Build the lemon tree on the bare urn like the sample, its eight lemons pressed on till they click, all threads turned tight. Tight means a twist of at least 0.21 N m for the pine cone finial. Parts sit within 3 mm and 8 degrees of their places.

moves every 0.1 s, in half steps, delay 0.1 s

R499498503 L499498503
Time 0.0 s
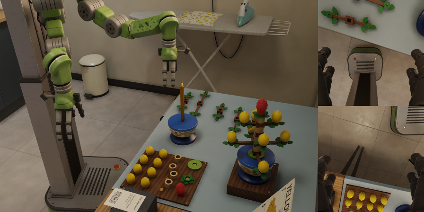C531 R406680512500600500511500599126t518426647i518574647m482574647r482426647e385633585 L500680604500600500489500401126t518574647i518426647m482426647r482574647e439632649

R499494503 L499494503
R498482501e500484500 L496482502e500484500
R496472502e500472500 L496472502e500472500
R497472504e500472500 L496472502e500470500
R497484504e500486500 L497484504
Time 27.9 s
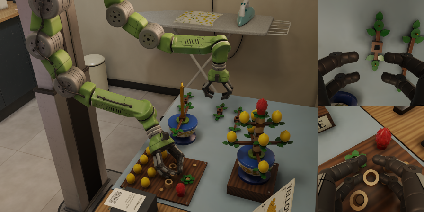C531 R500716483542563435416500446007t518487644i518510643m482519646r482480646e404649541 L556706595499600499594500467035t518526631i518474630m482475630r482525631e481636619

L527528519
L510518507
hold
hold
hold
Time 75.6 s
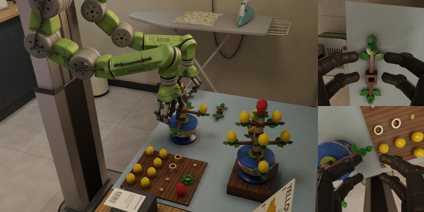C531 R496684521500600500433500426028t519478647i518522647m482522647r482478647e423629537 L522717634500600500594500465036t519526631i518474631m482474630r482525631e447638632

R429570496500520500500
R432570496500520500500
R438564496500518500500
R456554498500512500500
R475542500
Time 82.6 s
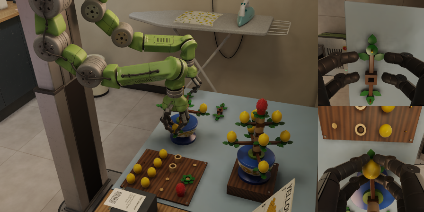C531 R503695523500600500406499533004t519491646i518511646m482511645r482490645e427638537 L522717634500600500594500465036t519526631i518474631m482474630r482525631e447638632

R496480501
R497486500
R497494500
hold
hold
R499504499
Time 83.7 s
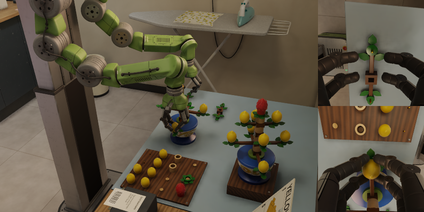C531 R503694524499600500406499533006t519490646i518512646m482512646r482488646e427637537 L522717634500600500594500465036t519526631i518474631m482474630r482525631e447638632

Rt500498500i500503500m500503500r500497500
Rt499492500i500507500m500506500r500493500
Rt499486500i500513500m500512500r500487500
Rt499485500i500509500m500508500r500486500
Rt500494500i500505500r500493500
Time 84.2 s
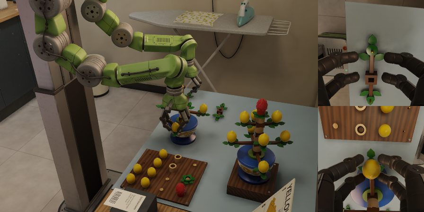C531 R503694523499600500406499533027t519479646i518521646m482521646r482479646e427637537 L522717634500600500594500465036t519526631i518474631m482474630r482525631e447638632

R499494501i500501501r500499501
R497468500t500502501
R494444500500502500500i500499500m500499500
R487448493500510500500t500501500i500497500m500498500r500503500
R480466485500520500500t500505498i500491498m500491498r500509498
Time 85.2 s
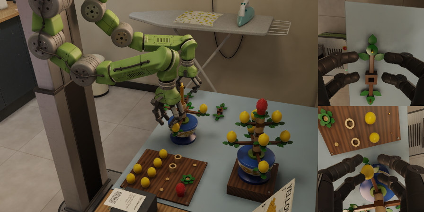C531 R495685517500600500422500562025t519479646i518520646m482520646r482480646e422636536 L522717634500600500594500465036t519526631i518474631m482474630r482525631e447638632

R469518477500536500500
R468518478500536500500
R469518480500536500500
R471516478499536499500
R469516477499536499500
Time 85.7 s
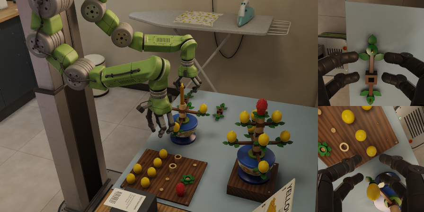C531 R488690512500600500445500583027t519478646i518521647m482522646r482478647e416639537 L522717634500600500594500465036t519526631i518474631m482474630r482525631e447638632

R469516477500536500500
R469518477499536501500
R469518477499536501500
R471516478500536500500
R471518478500536500500
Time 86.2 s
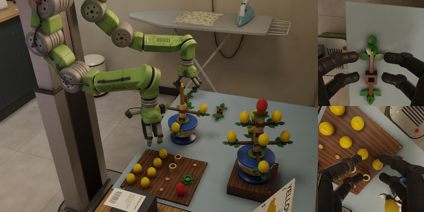C531 R480695505500600500476500597027t519478646i518521647m482522646r482478647e411642537 L522717634500600500594500465036t519526631i518474631m482474630r482525631e447638632

R469516477500536500500
R468516478500536500500
R469516477499536501500
R471518478499536501500
R471518478500536500500
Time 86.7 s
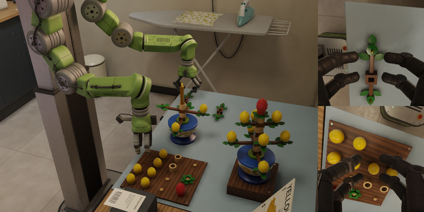C531 R472700499500600500511500599027t519478646i518521647m482522646r482478647e407645539 L522717634500600500594500465036t519526631i518474631m482474630r482525631e447638632

R472518480500536500500
R475518483500534500500
R480522485499524499500
R483526488499514499500
R489516494499506501500
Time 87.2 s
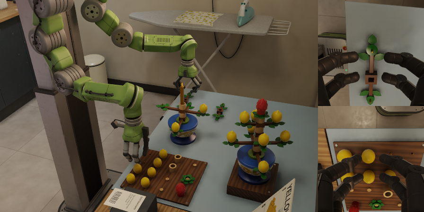C531 R466706494500600500538500592027t519478646i518521647m482522646r482478647e404647540 L522717634500600500594500465036t519526631i518474631m482474630r482525631e447638632

hold
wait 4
R499498501
hold
hold
R500518500501500499500
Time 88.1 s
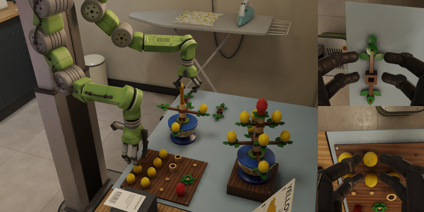C531 R465707494499600499539501592027t519478646i518521647m482522646r482478647e404647540 L522717634500600500594500465036t519526631i518474631m482474630r482525631e447638632

R499536499
R499540499
R499536499t500503500i500497500m500498500r500503500
R499528501t500505500i500495500m500496500r500505500
R496520501t500505500m500496500r500505500
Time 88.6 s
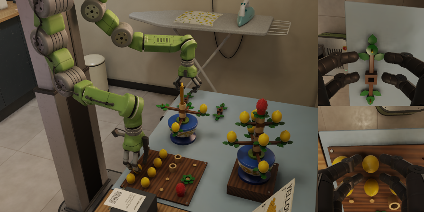C531 R466715494500600500539500592026t519479647i518521647m482522646r482479647e404648540 L522717634500600500594500465036t519526631i518474631m482474630r482525631e447638632

R499508501t500505500i500495500m500496500r500505500
R499502501t500505500i500495500m500496500r500505500
Rt500505500i500495500m500496500r500505500
Rt500505500i500495500m500496500r500505500
Rm500496500r500504500
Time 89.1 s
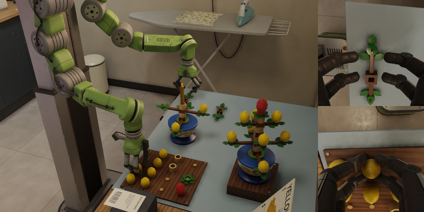C531 R465718494500600500539500592010t519487647i518513647m482516646r482486647e404649540 L522717634500600500594500465036t519526631i518474631m482474630r482525631e447638632

Rt500499500i500500499m500495500r500501500
Rt500502499i500496498m500498499r500504498
Rt500506497i500491496m500494497r500509496
Ri500492497
Ri500493498
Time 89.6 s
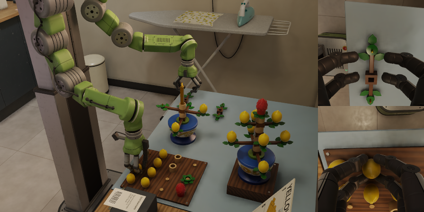C531 R465718494500600500539500592006t519489646i518511646m482513646r482488647e404649540 L522717634500600500594500465036t519526631i518474631m482474630r482525631e447638632

Rm500494498
hold
R497496500
R497486500
R500472503501502499500
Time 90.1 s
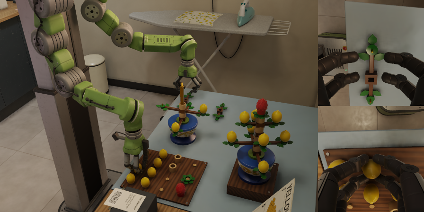C531 R465718494500600500539500592005t519490646i518511646m482513646r482489646e404649540 L522717634500600500594500465036t519526631i518474631m482474630r482525631e447638632

R503456514501506499500
R507446530500510500500
R515446555499520501500
R524450580500530500500t500505498i500492497m500492497r500508497
R528452590500534500500t500506498m500491496r500509496
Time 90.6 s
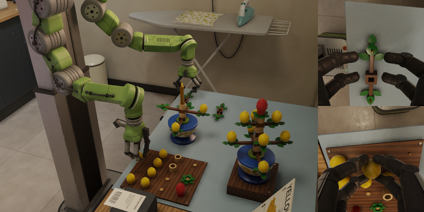C531 R467706500500600500547500588005t519490646i518511646m482513646r482489646e402647542 L522717634500600500594500465036t519526631i518474631m482474630r482525631e447638632

R528452592503536500500i500491496m500490496r500510496
R528452592503536500500i500491496m500491497
R527452591501534499500
R527450591501534499500t499505498
R528450592503534500500
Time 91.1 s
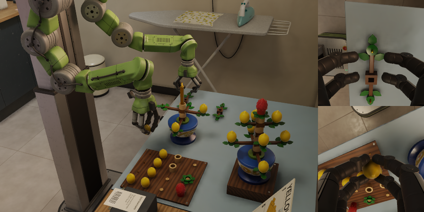C531 R475693525501600499573500568002t519491646i518510646m482512646r482490646e401646542 L522717634500600500594500465036t519526631i518474631m482474630r482525631e447638632

R528450592503534500500
R528452592501536501500
R534456590501536501500
R544462586501536499500
R555472577501536499500
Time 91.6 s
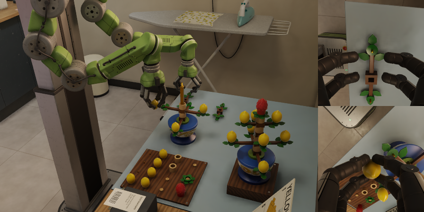C531 R484680549500600499591500541002t519491646i518510646m482512646r482490646e411643542 L522717634500600500594500465036t519526631i518474631m482474630r482525631e447638632

R568482568503536500500
R580496557503536500500
R590506547501536499500
R594512540501536499500
R590516536501532499500
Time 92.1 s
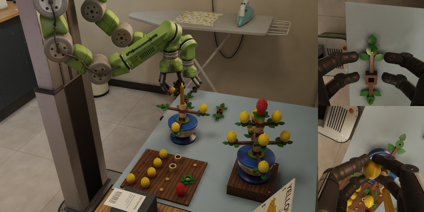C531 R504677567499600499600501508002t519491646i518510646m482512646r482490646e434641549 L522717634500600500594500465036t519526631i518474631m482474630r482525631e447638632

R566522525500524497500
R541526513501516496500
R518518505
hold
Rt500504498i500493497m500493497r500508497
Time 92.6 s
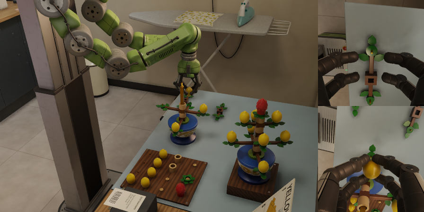C531 R520683574499600500599500488002t519491646i518510646m482512646r482490646e447639554 L522717634500600500594500465036t519526631i518474631m482474630r482525631e446638632

Rt500503499i500494498m500495498r500507498
hold
Rt499503499
R497500497
R496500496
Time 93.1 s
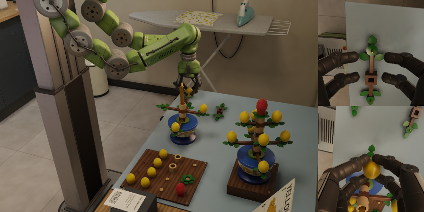C531 R520683573500600500599500488003t519491646i518510646m482513646r482489647e447639554 L522717634500600500594500465036t519526631i518474631m482474630r482525631e447638632

Re499478499
hold
Re500478500
hold
R497508500
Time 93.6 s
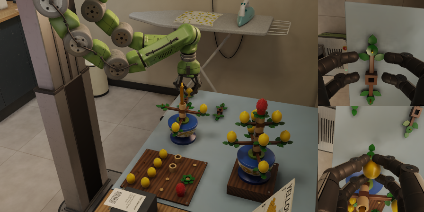C531 R520683573500600500599500488003t519491646i518510646m482513646r482490647e447639553 L522717634500600500594500465036t519526631i518474631m482474630r482525631e447638632

R496526499
R494534500
R496530499
R496524499
R496518499
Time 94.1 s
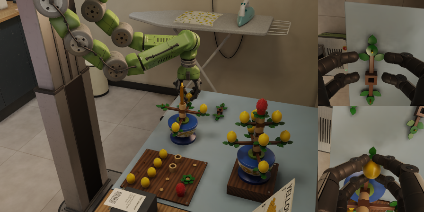C531 R519690573500600500599500488003t519491646i518510646m482513646r482490647e446641553 L522717634500600500594500465036t519526631i518474631m482474630r482525631e447638632

R497516500
R499516499
R497516500
R496516499
R497516497
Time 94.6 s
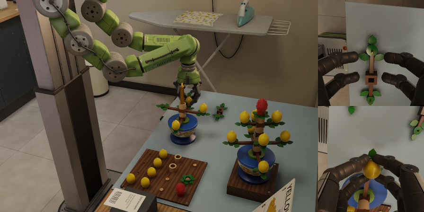C531 R519695573500600500599500488003t519491646i518510646m482513646r482490646e445641553 L522717634500600500594500465036t519526631i518474631m482474630r482525631e447638632

R497520497t500504498i500493497m500493497r500508496
R496520496t500505498i500492497m500492498r500509497
R494520497i500492497m500492498r500510497
R496510496t499505498r500509497
R496502496
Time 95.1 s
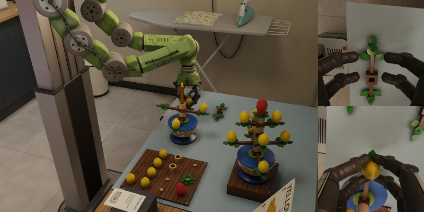C531 R519697573501600500599499488002t519491646i518509646m482511645r482490645e445641553 L522717634500600500594500465036t519526631i518474631m482474630r482525631e447638632

R496494496
R496488496
R496482496
R494480497
R496482499t499504498i500493497m500494497r500508497
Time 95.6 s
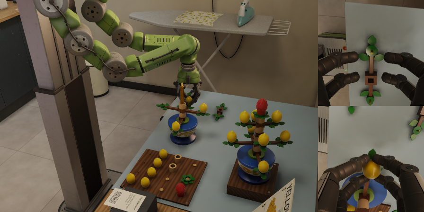C531 R519694573500600500599500488002t519491646i518509646m482512646r482490646e445642553 L522717634500600500594500465036t519526631i518474631m482474630r482525631e447638632

Rt499503499i500495499m500495498r500507498
hold
Ri500495498r500507497
hold
hold
hold
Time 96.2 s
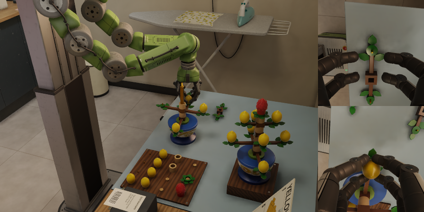C531 R519692573500600500599500488002t519491646i518509645m482512646r482489647e445641553 L522717634500600500594500465036t519526631i518474631m482474630r482525631e447638632

R497496500
hold
R497496500
Rt500504498i500493498m500493497r500509496
Rt500505498r500510496
Ri500492497m500492496
R499502501
R499508501t499505498r500510495
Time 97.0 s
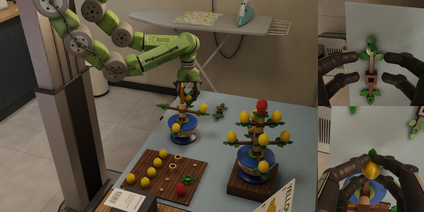C531 R519692573500600500599500488001t519491646i518509645m482512646r482489647e445641553 L522717634500600500594500465036t519526631i518474631m482474630r482525631e447638632

R499512501
R497512500t499504499i500494498m500494498r500508497
R499506499t499499499i500499499m500499499r500503498
Rt499491500i500508500m500506500r500494499
Rt499487501i500513501m500511501r500488500
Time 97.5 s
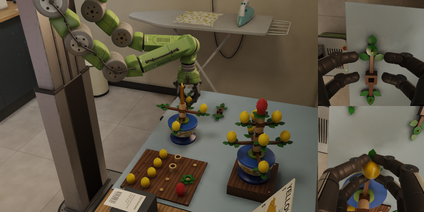C531 R519695573500600500599500488003t519490646i518510645m482512646r482489646e445641553 L522717634500600500594500465036t519526631i518474631m482474630r482525631e447638632

Rt500487501i500515502m500512501r500487501
Ri500512501m500509501r500491501
Ri500504500m500504500r500496500
Rm500501500r500499500
hold
Rt500501500m500499500
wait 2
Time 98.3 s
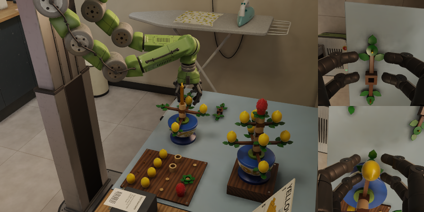C531 R519695573500600500599500488032t519476646i518524646m482524647r482476646e445641553 L522717634500600500594500465036t519526631i518474631m482474630r482525631e447638632

R497468500
R493438498t500501500i500498500m500499500r500502500
R475428488500496500500t500503499i500496499m500496499r500504499
R452436476499492501500t500501500i500498500m500499500r500501500
R428452466499486501500t500502499i500496499m500496499r500504499
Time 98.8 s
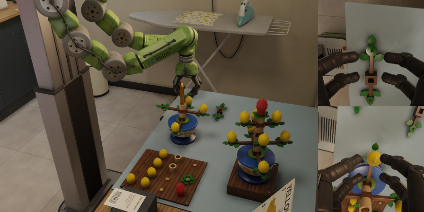C531 R516683572501600500600499490027t519479646i518522646m482521646r482479646e444641553 L522717634500600500594500465036t519526631i518474631m482474630r482525631e447638632

R413470459500482503500t500499501i500500501m500501501r500499501
R408478453500482503500
R409482449499482501500
R412492440499480501500i500501500
R419500431500480503500
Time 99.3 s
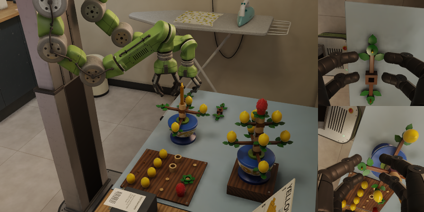C531 R494675560501600500600499506028t519478647i518522647m482522647r482478647e425642546 L522717634500600500594500465036t519526631i518474631m482474630r482525631e447638632

R434512422500480503500
R445522414499480501500
R455530410499480501500
R462536409499482501500
R466538407499482501500
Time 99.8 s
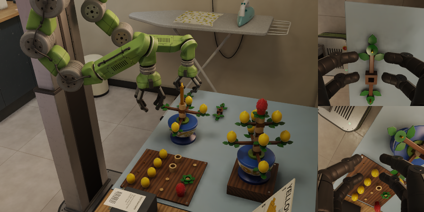C531 R478680538501600500597499525028t519478647i518522647m482522647r482478647e407643541 L522717634500600500594500465036t519526631i518474631m482474630r482525631e447638632

R468538409499482501500
R468538409499482501500
R466538407497482500500
R466538407497482500500
R468538409497482500500
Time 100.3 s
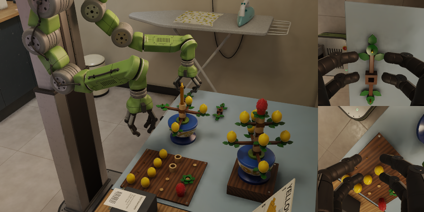C531 R470691513500600501591500540028t519478647i518522647m482522647r482478647e401646542 L522717634500600500594500465036t519526631i518474631m482474630r482525631e447638632

R469536407497482500500
R468538409499482501500
R469538410497482500500
R470538415499482499500
R479536437499486499500
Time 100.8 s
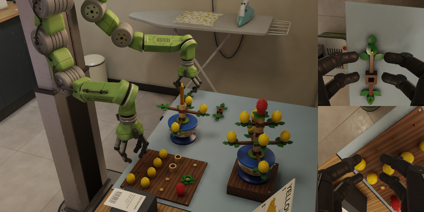C531 R461702486500600501582499557028t519478647i518522647m482522647r482478647e405648538 L522717634500600500594500465036t519526631i518474631m482474630r482525631e447638632

R485532462497492500500
R492520483
hold
hold
hold
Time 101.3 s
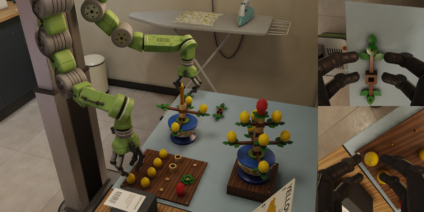C531 R459707481500600500580500560028t519478647i518522647m482522647r482478647e406649537 L522717634500600500594500465036t519526631i518474631m482474630r482525631e447638632

R499500501
hold
R500510500
R500526500
R500536500501500501500
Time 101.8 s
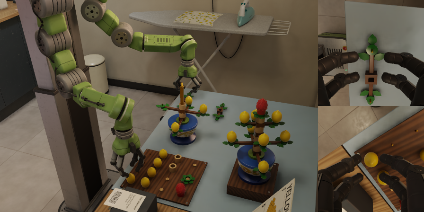C531 R460709481500600500580500559028t519478647i518522647m482522647r482478647e406649537 L522717634500600500594500465036t519526631i518474631m482474630r482525631e447638632

R500538500
R500534500t500506500i500495500m500494500r500506500
R497524500
R496514501t500506500i500495500m500494500r500506500
Rt500506500i500495500m500494500r500506500
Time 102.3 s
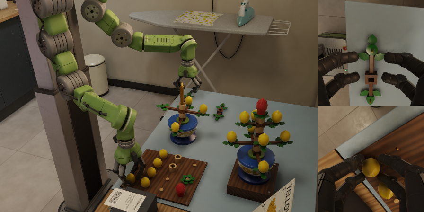C531 R460717481499600500580500560019t519483647i518518647m482517647r482483647e407650536 L522717634500600500594500465036t519526631i518474631m482474630r482525631e447638632

R499500501t500506500i500495500m500494500r500506500
Rt500505500i500495500m500494500r500506500
Rt500501500i500495500m500499500
Rt500504498i500495498m500493497r500506497
Rt500507497i500491496m500488495r500511495
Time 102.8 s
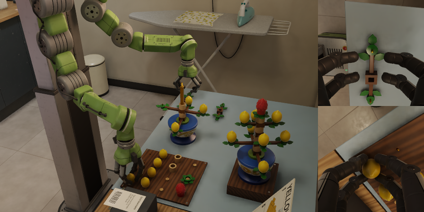C531 R460718481499600500580500560009t519488647i518513647m482513648r482488648e407650536 L522717634500600500594500465036t519526631i518474631m482474630r482525631e447638632

Rt500508497m500488495
Ri500490496r500510496
hold
Rt499506497
hold
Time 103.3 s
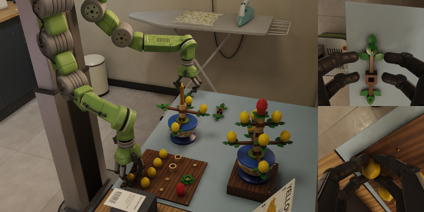C531 R460718481499600500580500560005t519490646i518512646m482510646r482490646e407650536 L522717634500600500594500465036t519526631i518474631m482474630r482525631e447638632

hold
hold
hold
R500500503
hold
hold
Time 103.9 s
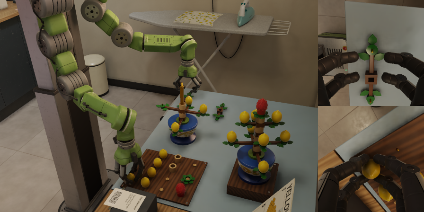C531 R460718481499600500580501559005t519490646i518511646m482510646r482490646e407650536 L522717634500600500594500465036t519526631i518474631m482474630r482525631e447638632

hold
R499486501
R500472503
R504456513501498499500
R509448527500494500500
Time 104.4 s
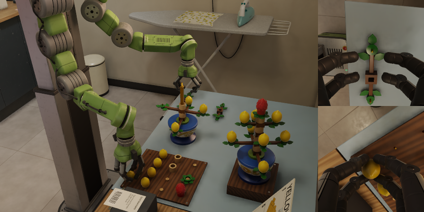C531 R460714481499600500580500560005t519490646i518511646m482510646r482490646e407650537 L522717634500600500594500465036t519526631i518474631m482474630r482525631e447638632

R520446553500488500500
R530450577500482500500
R532454588500480500500
R534454590501478499500
R535454588503478500500
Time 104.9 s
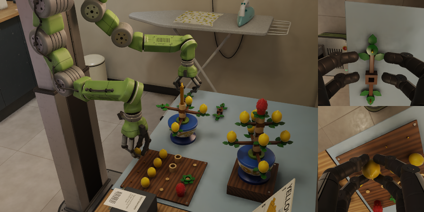C531 R467701499500600499571501570005t519490646i518511646m482510646r482490646e404648541 L522717634500600500594500465036t519526631i518474631m482474630r482525631e447638632

R535454588501480501500
R535454588503480500500
R534454590503480500500
R535454588501480499500
R534454590501480499500
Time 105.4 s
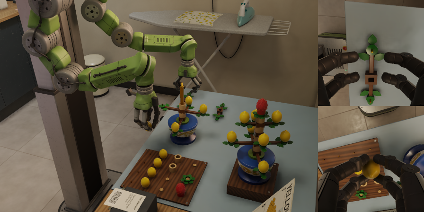C531 R477688523499600500556501583005t519490646i518511646m482510646r482490646e404645541 L522717634500600500594500465036t519526631i518474631m482474630r482525631e447638632

R534454590503478500500
R535454588501478501500
R535454588500480500500
R532456585501480499500
R524474568503484500500
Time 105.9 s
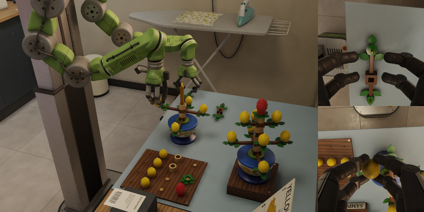C531 R487676547499600499539501592005t519490646i518511646m482510646r482490646e414640542 L522717634500600500594500465036t519526631i518474631m482474630r482525631e447638632

R518492547503490500500
R507500524501494499500
R501500507
hold
hold
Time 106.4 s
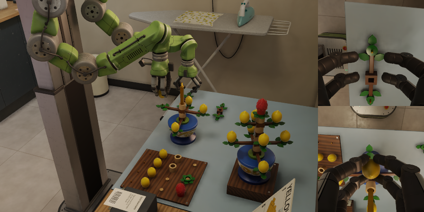C531 R491674556500600500532500595005t519490646i518511646m482510646r482490646e419638544 L522717634500600500594500465036t519526631i518474631m482474630r482525631e447638632

hold
hold
R497516497 L500516497
R497532494e493512498 L500532494
R497532494 L497538494
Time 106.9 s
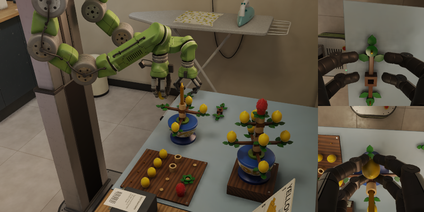C531 R491676556500600500532500595005t519490646i518511646m482510646r482490646e419639544 L522720634500600500594500465036t519526631i518474631m482474630r482525631e447638632

R497524497 L497534497t500498500i500503500m500502500r500497500
R499518499 L499526499500500500500t500496500i500505500m500505500r500495500
R497516500 L497518500t500496500i500505500r500495500
R497516500 L497508500t500497500i500505500m500505500r500495500
R497518500 Lt500497500i500505500m500505500r500495500
